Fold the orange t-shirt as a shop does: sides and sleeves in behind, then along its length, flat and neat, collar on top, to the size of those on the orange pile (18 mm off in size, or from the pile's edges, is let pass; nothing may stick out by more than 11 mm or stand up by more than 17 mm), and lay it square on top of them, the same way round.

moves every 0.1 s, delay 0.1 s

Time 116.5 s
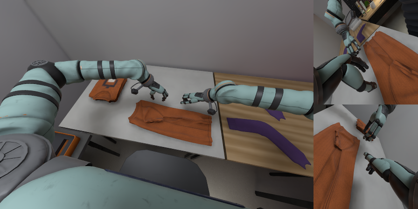C558 R544626321500600500425500566000t554580567i520568588m504571593e617555264 L501618327498600500401498510040t512487604i518434605m504434605e411560308 E512552

L516497503
L511498501501500499500
L505499500
L501499500500500499500
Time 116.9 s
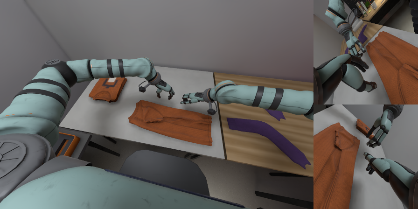C558 R544626321499600500425500566000t554580567i520568588m504571593e617555264 L508618329499600500401499510040t512487604i518434605m504434605e418561311 E512552

hold
hold
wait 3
L499498499
hold
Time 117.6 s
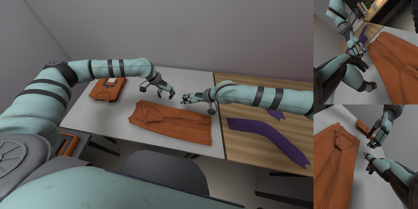C558 R544626321499600500425500566000t554580567i520568588m504571593e617555264 L509618330500600500401500510040t512487604i518434605m504434605e418562311 E512552

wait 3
R500498498e500501501 L500498499e501500502
Re502502502 Le500502503
R500498499e502504502 Le499505504
Re503506502 L499497499e498506505
